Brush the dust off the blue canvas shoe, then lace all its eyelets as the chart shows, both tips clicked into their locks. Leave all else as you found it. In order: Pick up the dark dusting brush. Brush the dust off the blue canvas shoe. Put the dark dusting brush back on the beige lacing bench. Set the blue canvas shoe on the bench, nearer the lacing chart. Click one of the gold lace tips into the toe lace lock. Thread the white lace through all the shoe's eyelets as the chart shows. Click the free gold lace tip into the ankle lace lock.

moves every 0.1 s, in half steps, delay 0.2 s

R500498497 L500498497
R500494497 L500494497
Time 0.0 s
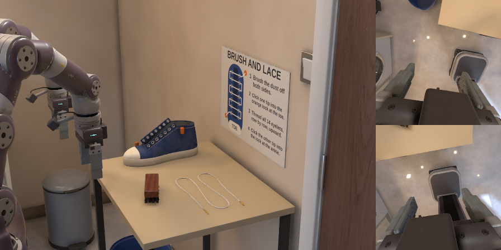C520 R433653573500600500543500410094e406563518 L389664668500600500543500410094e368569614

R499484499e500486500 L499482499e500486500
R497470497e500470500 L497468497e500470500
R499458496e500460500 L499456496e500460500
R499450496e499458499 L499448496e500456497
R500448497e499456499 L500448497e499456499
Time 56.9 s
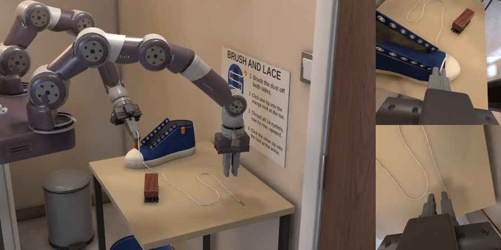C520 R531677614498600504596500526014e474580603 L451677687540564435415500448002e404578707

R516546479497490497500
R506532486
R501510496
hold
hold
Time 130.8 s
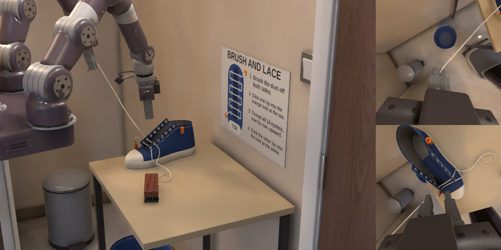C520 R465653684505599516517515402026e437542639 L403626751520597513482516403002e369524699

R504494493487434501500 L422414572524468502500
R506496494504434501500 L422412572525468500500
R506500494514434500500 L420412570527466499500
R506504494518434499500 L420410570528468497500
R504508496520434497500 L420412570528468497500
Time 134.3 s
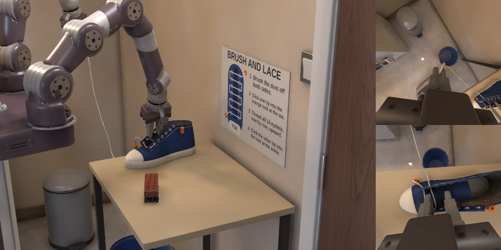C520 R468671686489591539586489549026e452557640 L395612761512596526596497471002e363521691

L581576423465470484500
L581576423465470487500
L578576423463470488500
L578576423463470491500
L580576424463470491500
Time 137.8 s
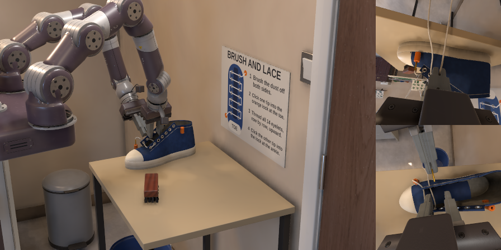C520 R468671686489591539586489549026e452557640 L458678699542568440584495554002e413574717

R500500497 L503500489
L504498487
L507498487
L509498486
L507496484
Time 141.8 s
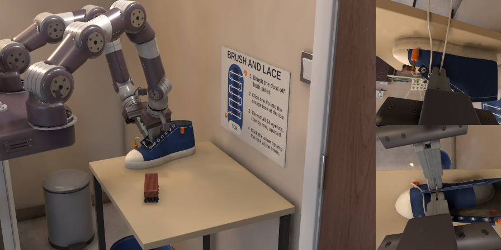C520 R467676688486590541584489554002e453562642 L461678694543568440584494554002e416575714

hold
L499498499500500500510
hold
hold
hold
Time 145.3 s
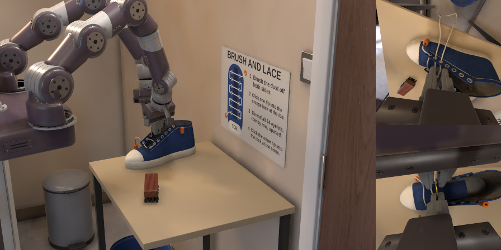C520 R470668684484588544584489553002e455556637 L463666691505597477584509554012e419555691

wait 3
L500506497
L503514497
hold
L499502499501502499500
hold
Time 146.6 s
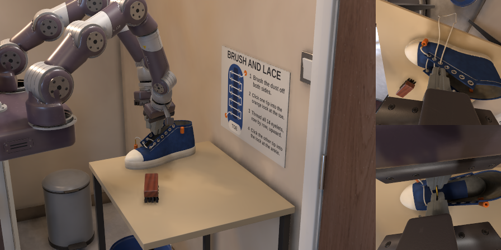C520 R470668684484588544584489553002e455556637 L463668691504597477584509553002e420557691

hold
R497498500501500499510
R497498500501500499508
hold
hold
R501494493
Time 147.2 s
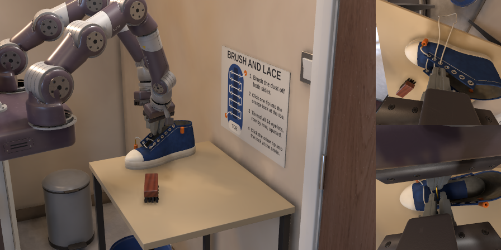C520 R470668684484588545584488553010e455555637 L463668691504597477584509553002e420557691

R509486483
R516488473506500509516 L500500497504500501500
R520498463517502520500 L501502493511500506500
R521510462522502526500 L504504490515500510500
R517520466520500523500 L506504489517498511500
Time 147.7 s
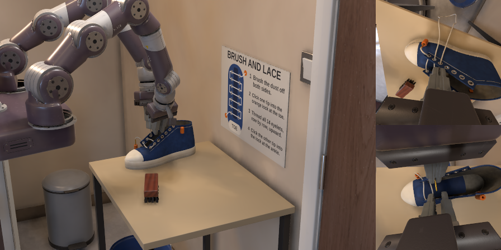C520 R472666680480586547584490553026e456555634 L464668691503598479584508553002e420557691

R510526479511500514500 L504506490518498510500
R503528492 L501506490517500509500
R497522500501500501500 L499504493513500507500
R496510501
hold
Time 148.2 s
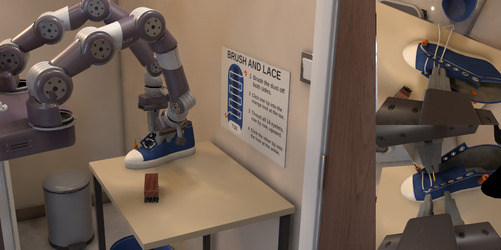C520 R476673674469576557586496552026e468565627 L465670688494600494583508555002e423560683

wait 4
R496498501
hold
L496498501
hold
L497498500
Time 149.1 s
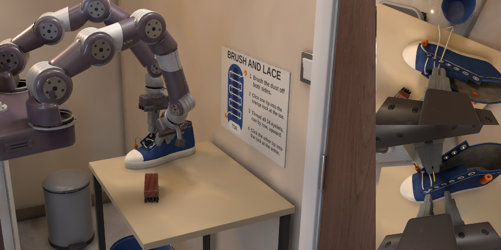C520 R476674674469576557586496552026e468566627 L465670688493600496583508556002e424560682

hold
L499502499
L499512499501500501500
L499516499
L499516499503500500500
L499512499
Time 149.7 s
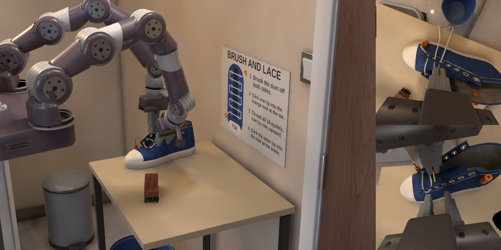C520 R475674674469576557586496552026e468566627 L465671688493600496583508556002e424561682

L497506500499500499500
L499502499497500497500
L499502499494500497500
L500504497493500496500
L500504494492500494500
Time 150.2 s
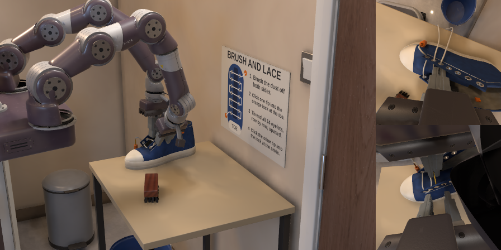C520 R476674674469576557586496552026e468566627 L466674688493600496583508556002e425563682

L503502492490500493500
L504500490490500493500
L504502490492500494500
L506502489492500494500
L504500490
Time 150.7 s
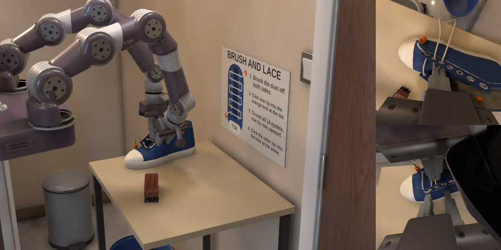C520 R476674674469576557586496552026e468566627 L467675686498599489583508555002e425564684

hold
L499498499499500499500
hold
hold
R494506506493498493484
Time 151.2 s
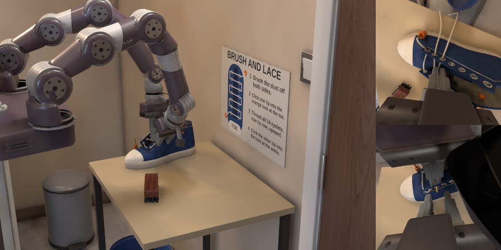C520 R476674674469576557586496552026e468566627 L468676684501599485583508555002e425564684

R490514513486494489500
R489514514489494491500
R491510508496498496500
R494506503
hold
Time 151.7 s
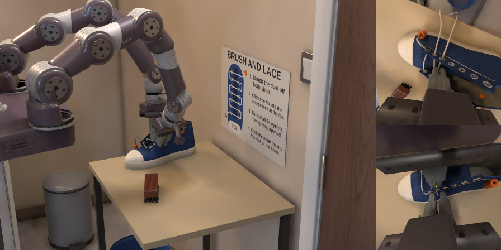C520 R474676676471581551584495555010e466566631 L468676684501599484583508555002e425564685

hold
hold
R499498501500500500490
hold
R499498499
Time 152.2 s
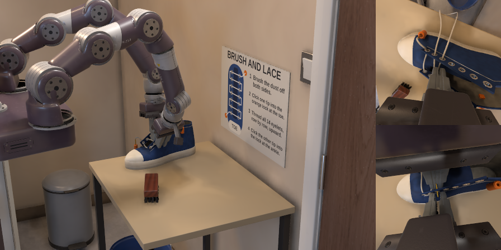C520 R474677677472581551584495554010e466567631 L468676684501599484583508555002e425564685

hold
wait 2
L497500500500500500510
L497500500500500500507
hold
R497498500
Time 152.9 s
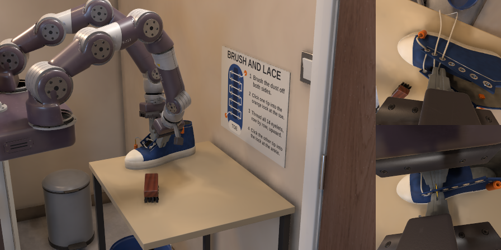C520 R474677677472581551584495554002e466567631 L468676684501599484583508555012e425564685

R500498497499500499500 L497490500
R504500490 L497478500
R506500486497502497500 L496472501
R507500484496502499500 L496470501
R509496483496502499500 L499470499497502500508
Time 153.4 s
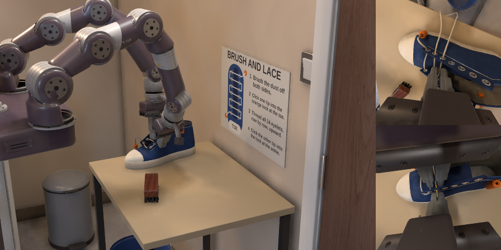C520 R475677676472582550584495554002e466567631 L468674684501599484583508555008e425563684

R510494482496502499500 L503474494496502499500
R513490476496500499500 L507480487493502496500
R516484470494500500500 L511486480489502491500
R517480469494500500500 L513490476485502490500
R519478468493500499500 L513496476485502490500
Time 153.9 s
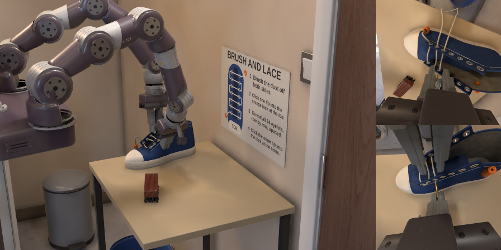C520 R478676671474584548584496553002e467565628 L468668683502598481584508553016e422558684

R519478468493500499500 L513502476483502489500
R517478466493500501500 L513508476480500489500
R516478468493500501500 L513512479482500490500
R519478468493500499500 L509516483486500491500
R514484475 L503522489490500493500
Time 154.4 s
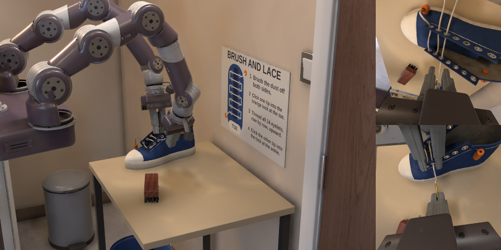C520 R483671662474586543585499553002e468560622 L473668676511594467586508551016e423560686

R506490489497498500500 L501526493
R499496499 L500522497
hold
hold
R497498500
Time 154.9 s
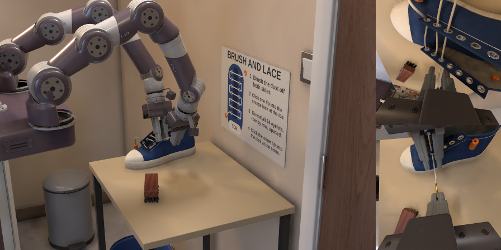C520 R487668657474588540584500554002e468558619 L475674674515591460586508550016e425566687

hold
L497498500500500500484
hold
hold
hold
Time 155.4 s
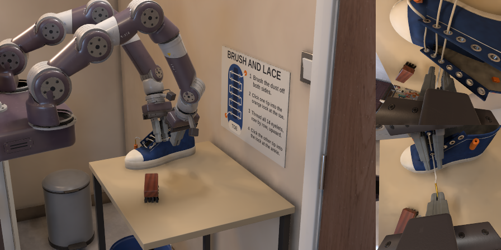C520 R487668657474588540584500554002e468558619 L475674674515590460586508550008e425566687

hold
hold
hold
hold
hold
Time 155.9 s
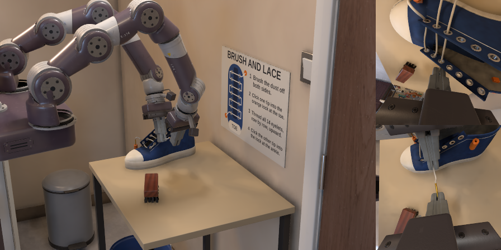C520 R487668657474588540584500554002e468558619 L475674674515590460586508550001e425566687

hold
hold
hold
hold
R497498500500500500510
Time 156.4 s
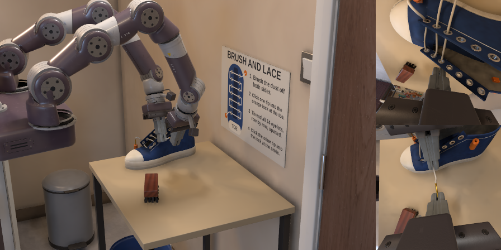C520 R487668657474588540584500554002e468558619 L475674674515590460586508550001e425566687

hold
hold
hold
R499498499500500500512 L499498499503498494500
R503498494 L501498499513490479500
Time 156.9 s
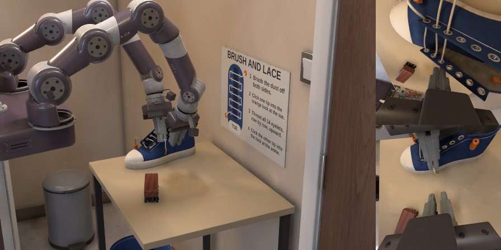C520 R487668657474588540584500554012e468558619 L475674674515590460586508550001e425566687

R501502493503502500500 L503496500521482468500
R494510503510508504500 L500496503523480466500
R489516514515514510500 L499498504521482468500
R489518520517516511500 L499498504520484472500
R487516521518514510500 L499498504517484472500
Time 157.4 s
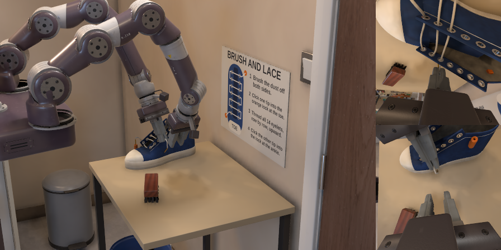C520 R487669656474586543586500552024e469559618 L476673674537589474579484559001e421561682

R486518520518514510500 L497498503516484470500
R484520524518516513500 L493500501511490480500
R483522525521516516500
R490516521517512511500
R497508508
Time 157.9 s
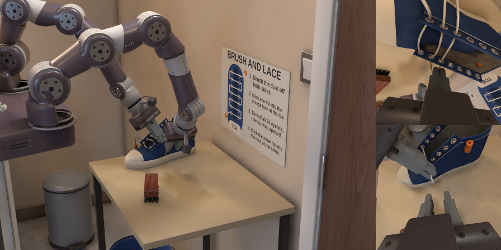C520 R484674662472575560592503540024e473568617 L475674674559580494564458564001e403569675

R496500501503502500500
hold
hold
hold
hold
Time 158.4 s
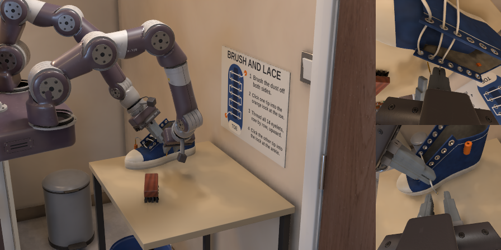C520 R482677665471568567594505535024e475573617 L476674674560580494564457564001e402570675

hold
hold
hold
hold
hold
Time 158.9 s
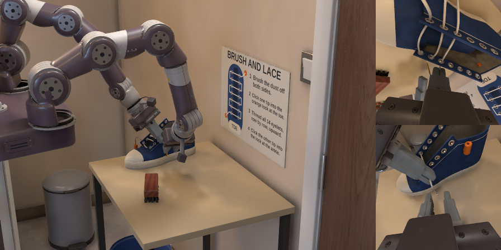C520 R482677665471568567594505535024e475573617 L476674674560580494564457564001e402570675

L497498500
hold
R497500503500502503500
R496502510500508508500
R494502517500510511500
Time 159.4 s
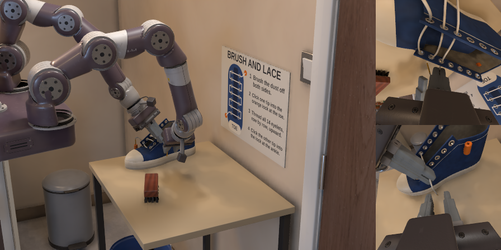C520 R482677665471568567594505535024e475573617 L476674674560580494564457564001e402570675

R491502517
R489502517
R486502517
R487500513
R493498507
